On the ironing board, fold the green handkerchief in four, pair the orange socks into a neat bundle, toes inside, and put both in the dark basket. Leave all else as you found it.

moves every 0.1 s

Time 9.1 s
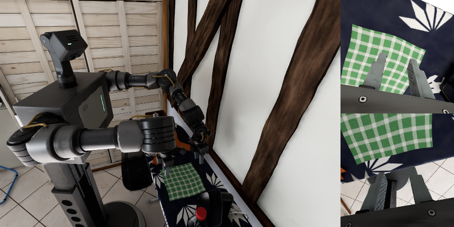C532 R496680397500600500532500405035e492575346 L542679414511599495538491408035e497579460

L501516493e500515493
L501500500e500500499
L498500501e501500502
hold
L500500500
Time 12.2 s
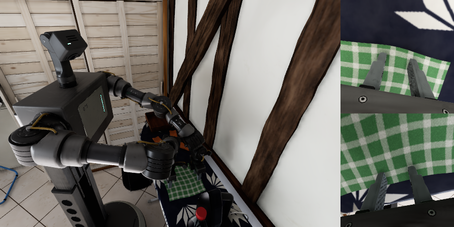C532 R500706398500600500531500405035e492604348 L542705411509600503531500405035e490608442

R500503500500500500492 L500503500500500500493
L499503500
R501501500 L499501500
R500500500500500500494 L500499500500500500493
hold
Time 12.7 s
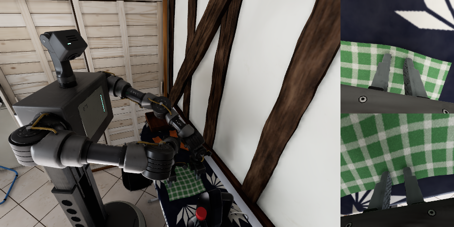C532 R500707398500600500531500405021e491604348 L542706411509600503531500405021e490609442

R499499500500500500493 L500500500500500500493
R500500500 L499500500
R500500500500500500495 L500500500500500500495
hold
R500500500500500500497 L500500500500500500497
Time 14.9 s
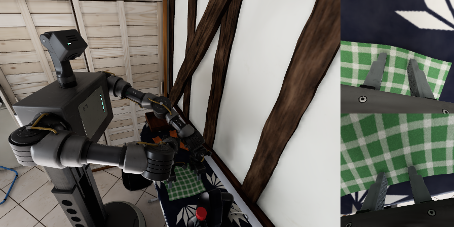C532 R500706398501600500531500405034e491605347 L541706412509600503531500405034e490609442

L500501500
R500502500 L500502500
R500503500 L500503500
R500504500 L500503500
hold
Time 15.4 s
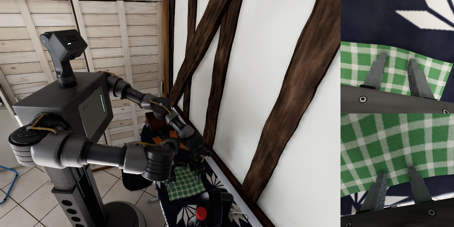C532 R500707398501600500531500405034e491605347 L541707412509600503531500405034e489610441

L500501500
hold
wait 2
R499502500 L500501500
R500503500500501500493 L500503500500500500493
L499503500
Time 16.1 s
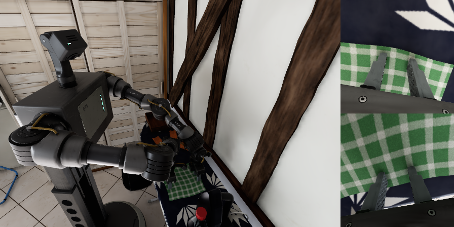C532 R500708398501600500530500405034e491606348 L542708412509600503531500405028e489611441

R501502500500500500492 L498501500500500500492
R501502500500500500492 L499501500500500500492
R500501500 L501501500
R500501499500500500492 L501501500500500500493
hold
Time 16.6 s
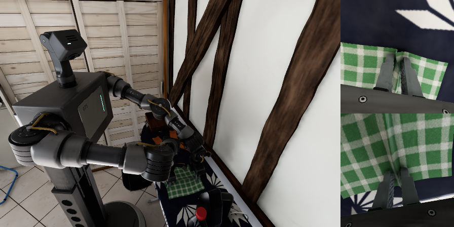C532 R500708398500600500530500405013e491606347 L541708412509600503531500405013e489611441

R501501500500500500495 L500501500500500500495
R500501500
R500501500500500500497 L500501500500500500497
R501501500
R500501500
L501501500
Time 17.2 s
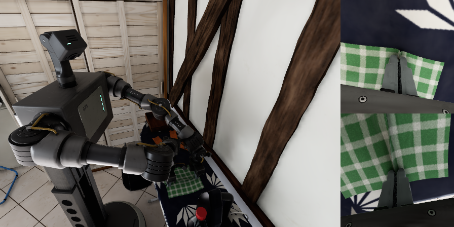C532 R500708398500600500530500405002e491606347 L541708411509600503531500405002e489610441

R500501500500500500497 L501501500500500500497
hold
hold
R500492500 L500492500
R500482500 L500482500
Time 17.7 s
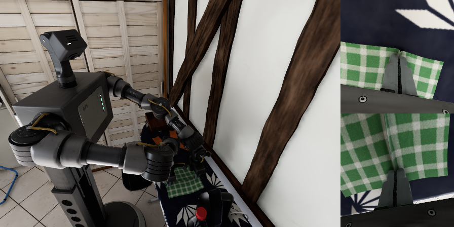C532 R500706398500600500530500405002e491606347 L541706411509600503531500405002e489610441

R501475500 L500474500
R500475501 L498474500
R500483500 L498483500
L499492500
hold
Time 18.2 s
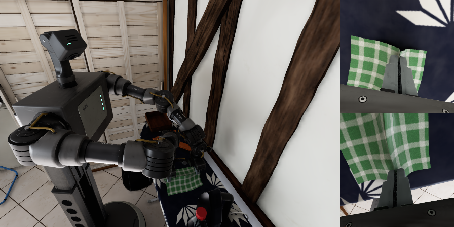C532 R500698398500600500530500405002e492600345 L541698411509600503531500405002e493602446

hold
hold
R500497499 L500497499
R501480494499500500500e502482496 L502481494497501499500
R504461488497500500500e502466492 L504462487493501498500
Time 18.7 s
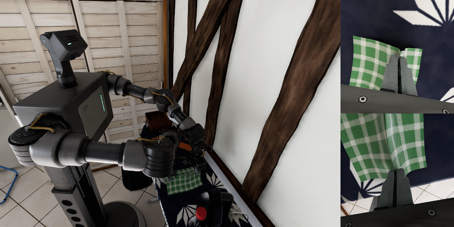C532 R501694397500600499530499405002e492598345 L542694410510599501530498405002e493600447

R505449484496500500500 L506449484490501498500
R504450484496500500500 L504451484490500498500
R503466490 L503467489493500499500
R502485495
L500499499
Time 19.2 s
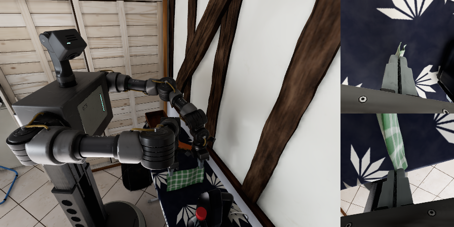C532 R502678392501600495530495405002e493583341 L543678405513599490529486405002e496588455

hold
hold
hold
L499499500
R498500501 L499499500
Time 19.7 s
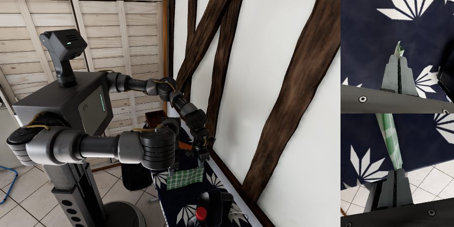C532 R503678392501600495530495405002e493583341 L543678405513599490529486405002e496588455

L499500500
hold
hold
hold
hold
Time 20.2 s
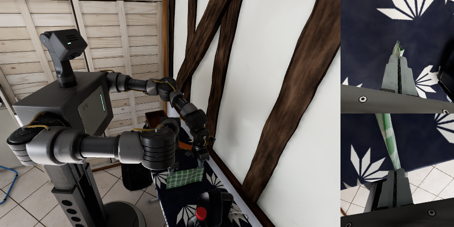C532 R502678392501600495530495405002e493584341 L543678405513599490529487405002e497588455

R495509515498500499500 L496508516501500503500
R491518530497500498500 L492518531501500505500
R488526540496500498500 L489526541500500506500
R490527540496500498500 L489527541499500505500
R490529536497500499500e495521544 L490529536499500504500
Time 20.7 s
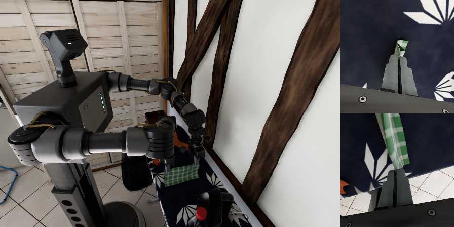C532 R498688406503599490530490405002e492591357 L539688420505599490530489405002e498592467

R490531531498500499500e493521542 L491530531499500502500
R491531527498500499500 L491532527498500501500
R492530526498500499500 L491530526498500500500
R494524522498500499500 L493524522498500500500
R495518518499500499510 L495517518499500500510
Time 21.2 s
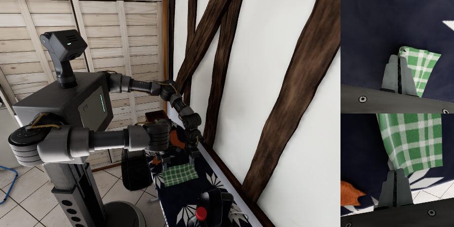C532 R494702419504599487530486406002e487601375 L535702432504599487530486406002e498601481

R497509511499500499507 L498509510499500500507
R498504505500500500526 L498504506500500500526
R499497501501499500500 L499498501
R500493498501497500525 L499492501500498500527
R505488493503491501500 L497488502500491502500
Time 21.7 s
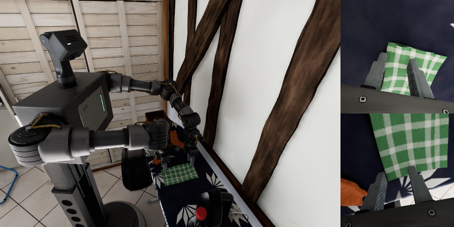C532 R493702420505599487532486406035e486603378 L534702434504599487532486406035e497602484

R510487487504483501500 L492487504500482504500e501491507
R518485477507472501500 L487485505501472507500e500493509
R522483471509463501500 L484483504501464509500e500495511
R525482468510458501500 L482482503501460510500
R525483472509458500500e506475451 L481484502500459509500
